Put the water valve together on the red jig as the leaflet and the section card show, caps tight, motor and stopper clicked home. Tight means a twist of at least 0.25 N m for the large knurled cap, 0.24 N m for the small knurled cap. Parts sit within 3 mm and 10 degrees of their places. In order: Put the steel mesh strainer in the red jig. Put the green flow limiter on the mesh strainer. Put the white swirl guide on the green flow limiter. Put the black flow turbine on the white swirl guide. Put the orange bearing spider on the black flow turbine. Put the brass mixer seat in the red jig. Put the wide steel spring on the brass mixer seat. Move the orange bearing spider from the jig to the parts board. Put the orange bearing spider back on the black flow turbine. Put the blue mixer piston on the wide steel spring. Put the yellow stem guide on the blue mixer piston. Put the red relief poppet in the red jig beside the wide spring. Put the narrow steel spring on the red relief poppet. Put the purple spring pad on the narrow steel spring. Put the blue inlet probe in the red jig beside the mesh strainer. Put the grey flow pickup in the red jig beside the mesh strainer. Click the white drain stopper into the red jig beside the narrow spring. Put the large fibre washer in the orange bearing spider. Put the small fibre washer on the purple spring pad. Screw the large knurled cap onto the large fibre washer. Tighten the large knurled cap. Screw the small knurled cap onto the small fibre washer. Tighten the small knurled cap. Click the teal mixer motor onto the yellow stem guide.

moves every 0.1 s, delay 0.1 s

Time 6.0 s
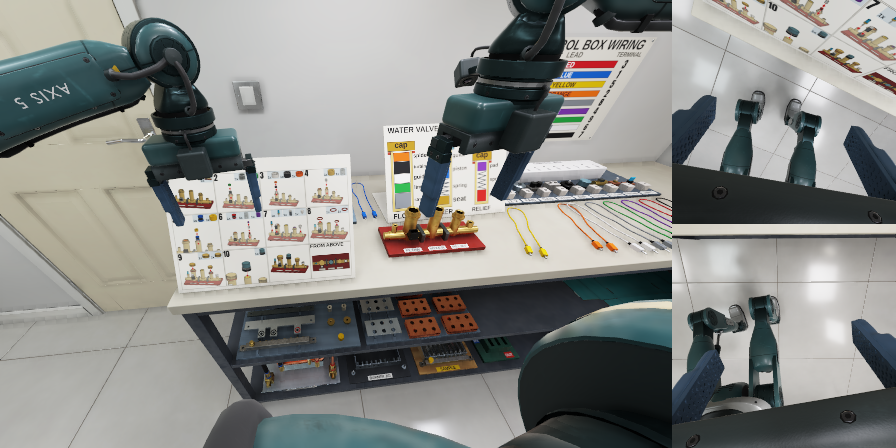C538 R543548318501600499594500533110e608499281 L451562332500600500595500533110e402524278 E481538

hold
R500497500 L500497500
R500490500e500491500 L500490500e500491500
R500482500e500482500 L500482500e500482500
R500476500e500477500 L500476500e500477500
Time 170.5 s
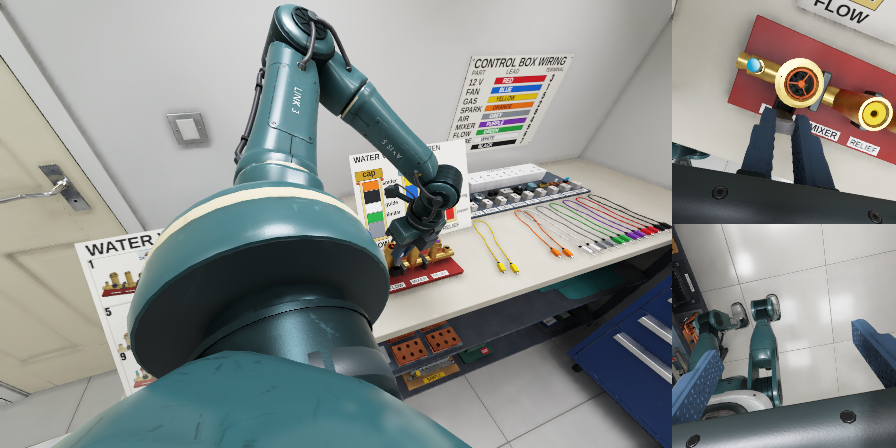C538 R589547186499600499533500406110e552498120 L538606353489597523592500540015e486507353 E571538

L499505501500508500500
L500502501
hold
hold
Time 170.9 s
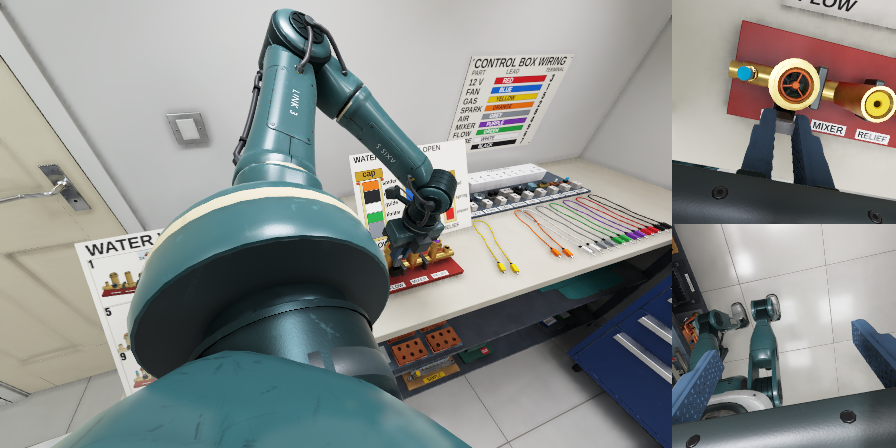C538 R589547186499600499533500406110e552498120 L538608353492597525596500530015e485508354 E571538

L501503500501500500500
L502505501503500500500
L501506501
L500506500
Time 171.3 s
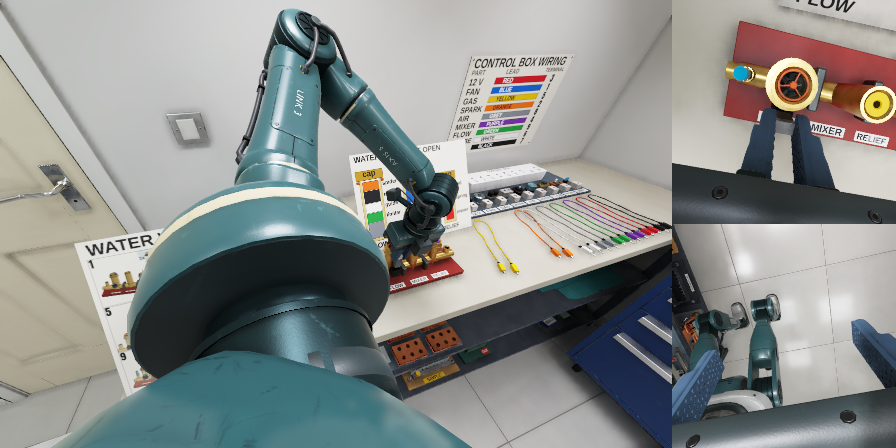C538 R589547186499600499533500406110e552498120 L539609354492596527596500530015e487508354 E571538

L500506500501500500500
L500505501
L500504501500500500500
L500504500499500500500
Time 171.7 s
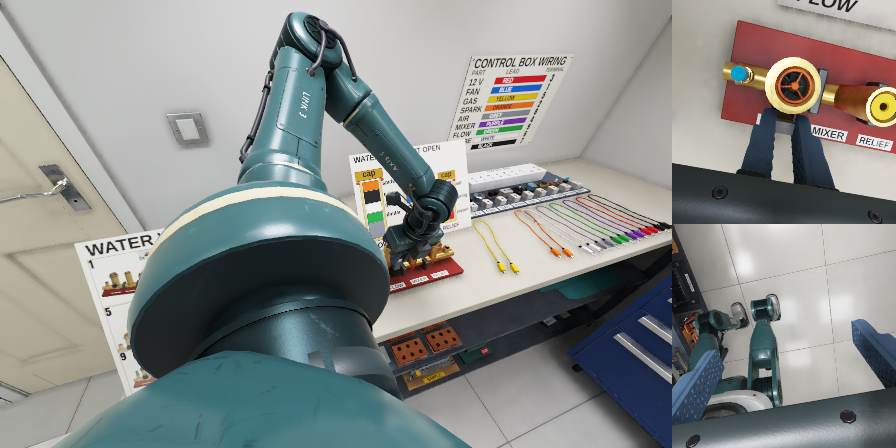C538 R589547186499600499533500406110e552498120 L538612354492596528595500530015e489509354 E571538

L500503500
hold
hold
hold
L500504500499500500500
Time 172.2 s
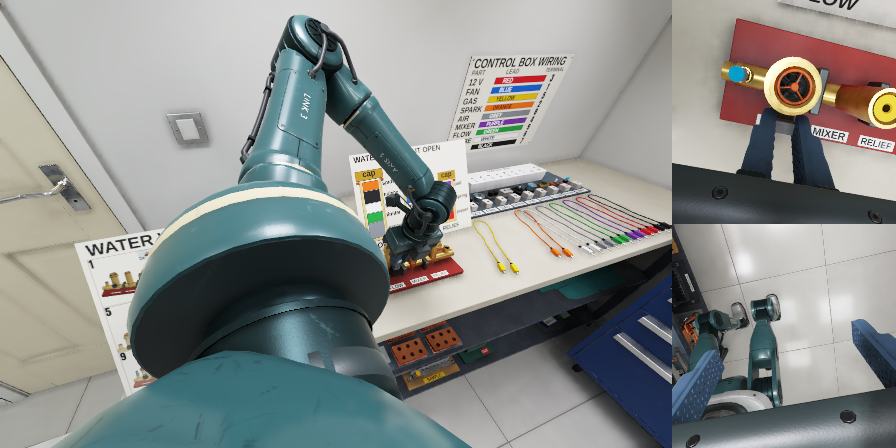C538 R589547186499600499533500406110e552498120 L539612354492596527595500530015e489510355 E571538

L500507500498500499500
L500508500498500499500
L500506500
L500503500499500500500
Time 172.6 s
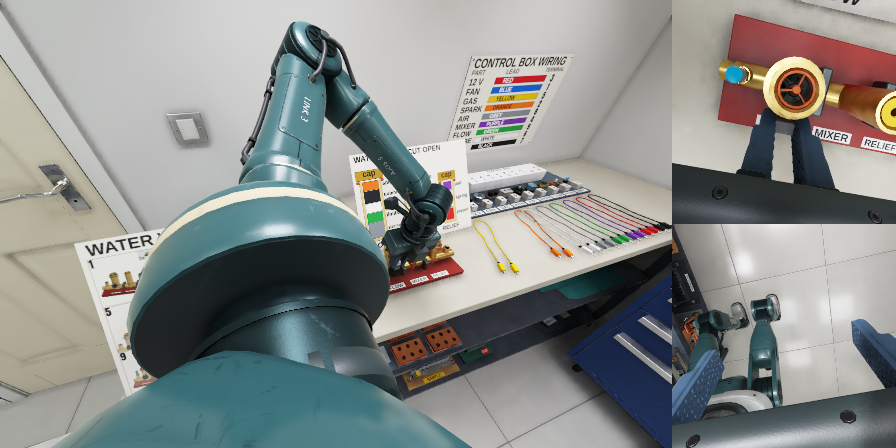C538 R589547186499600499533500406110e552498120 L538615354492596525595500530015e489511355 E571538

hold
hold
L500500500500500500513
hold
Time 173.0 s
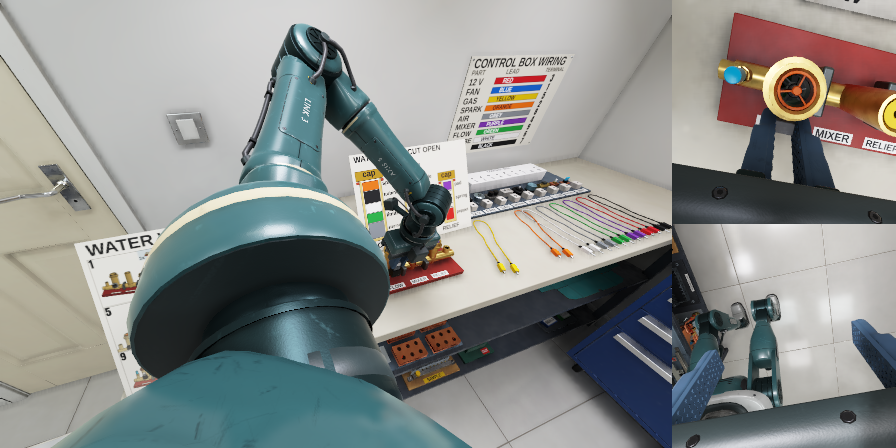C538 R589547186499600499533500406110e552498120 L538616354492597525595500530016e489512356 E571538

hold
hold
L500498500
L500490500
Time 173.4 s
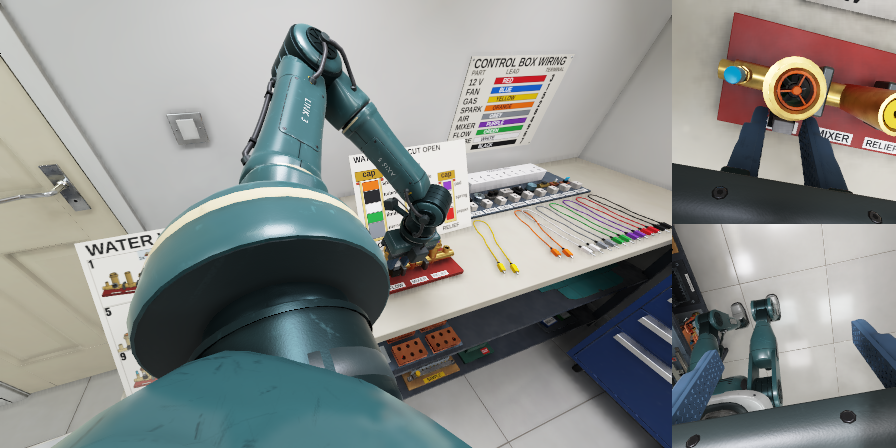C538 R589547186499600499533500406110e552498120 L538616354492597525595500530028e489512356 E571538

L498480501500499500500e489488495
L493471508499496499500
L484469516498492499504
L472476524496487499500
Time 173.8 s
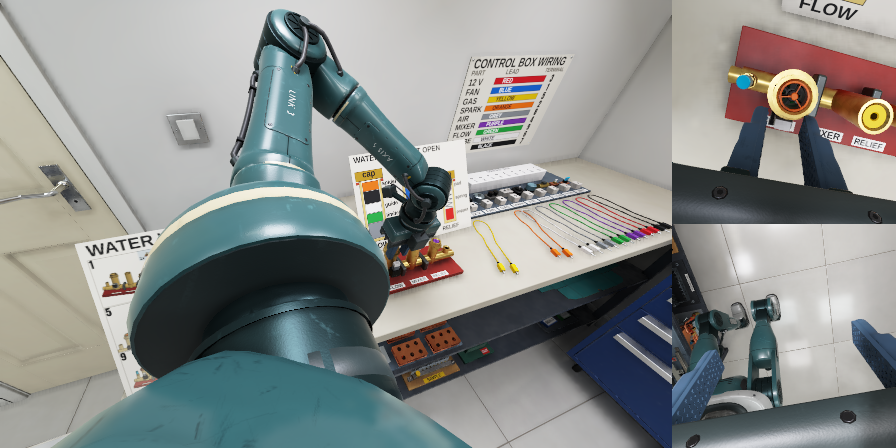C538 R588548186499600499533500406110e552498121 L537606356493597523594499533029e483508354 E571538

L462485529495484499500e459491487
L457496531496483498500e466488485
L456502531496482498500e472489485
L455508531496482497500
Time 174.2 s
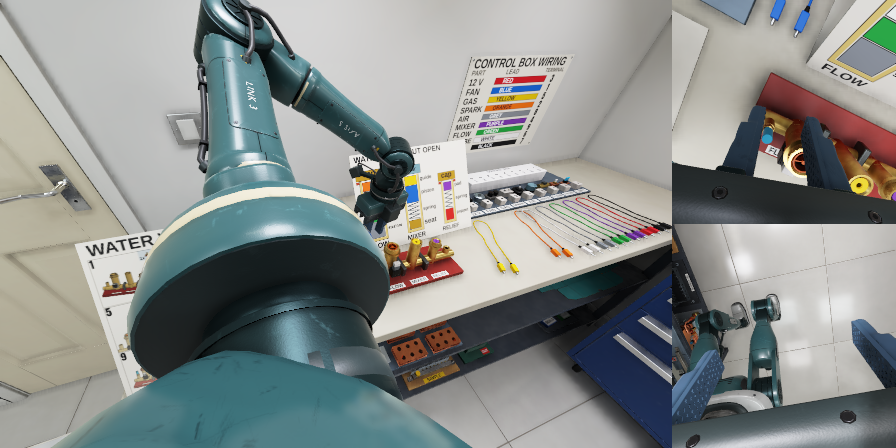C538 R589548186499600500533500406110e552499120 L520602368491598515584500554032e466505349 E571538

L455511530496483497500
L456513529497483497500
L457515529497483497500
L457517529497483497500
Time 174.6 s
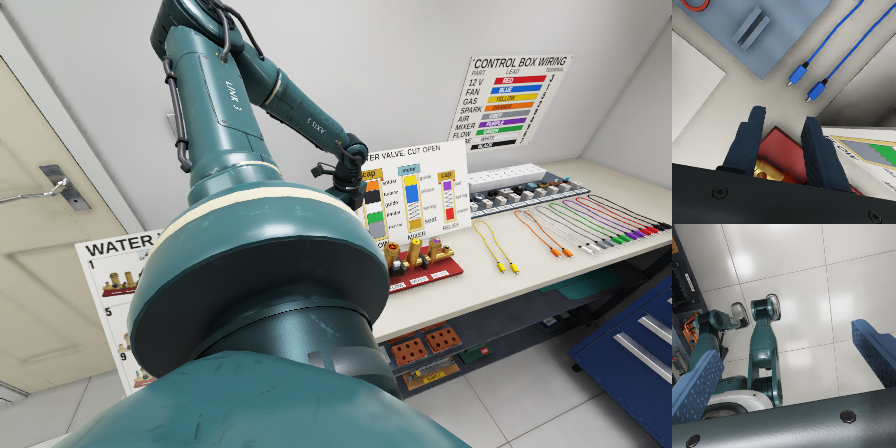C538 R589548186499600500533500406110e552498120 L501606381493599507568500573032e457503345 E571538

L458519529497483496500
L460520528497484496500
L464520526498485496500
L473519521499487497500
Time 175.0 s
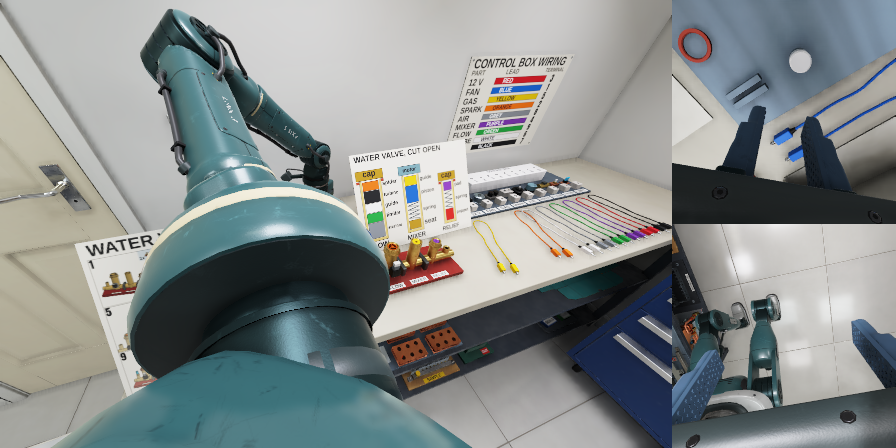C538 R589547186499600500533500406110e552498120 L483614393497600501548500588032e452509345 E571538

L482517515499491498500
L490510508500495500500
hold
L500500500
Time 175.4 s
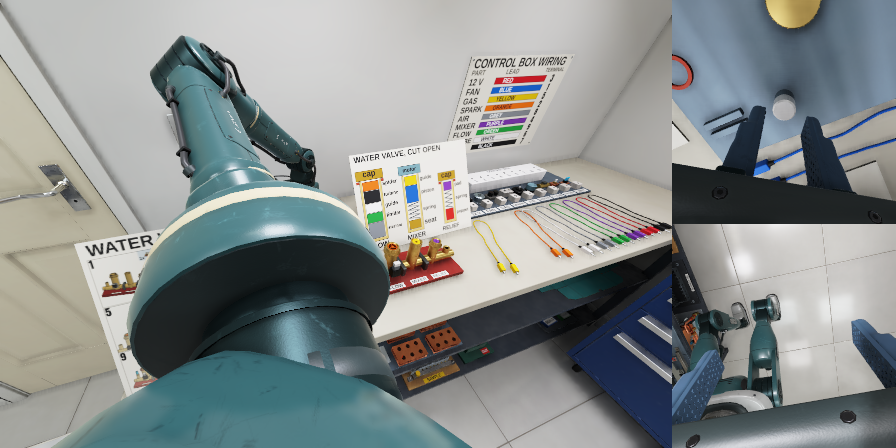C538 R589547186499600499533500406110e552498120 L476620398500600500538500593032e450515348 E571538

hold
L500501500
L500506500
L500512500
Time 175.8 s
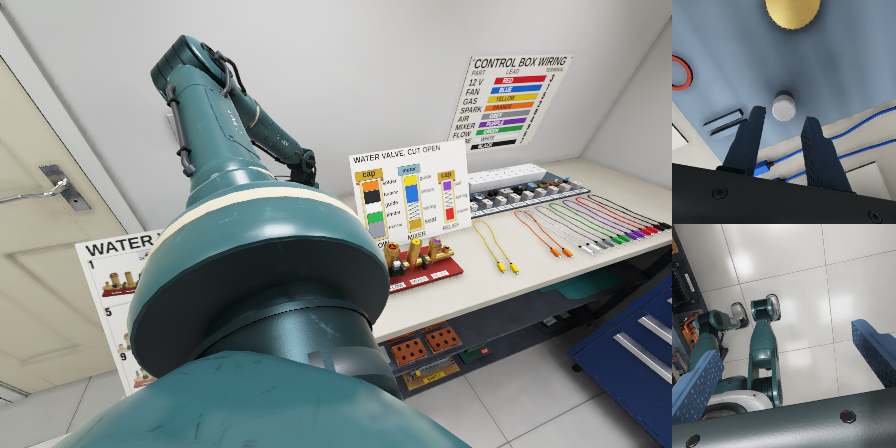C538 R589548186499600499533500406110e552498120 L476620398499600500538500593032e451515348 E571538

L500516500
L500516500
L500511500
L500506500
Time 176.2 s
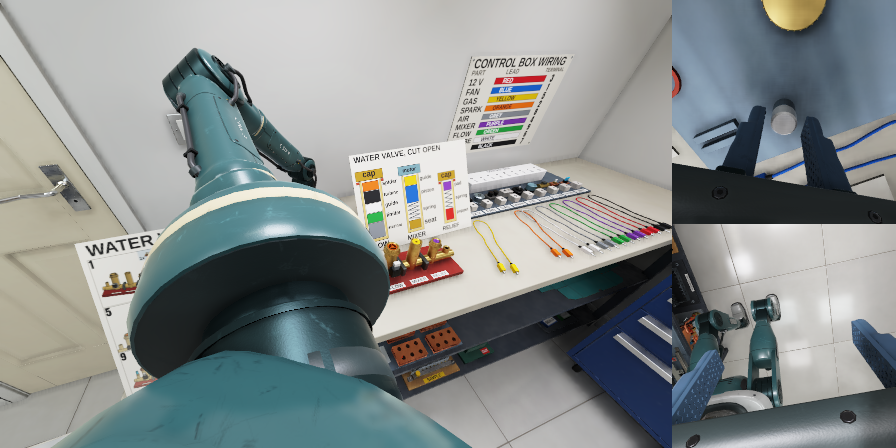C538 R589547186499600499533500406110e552498120 L476627398500600500538500593032e452518350 E571538

hold
hold
L500500500500500499480
hold
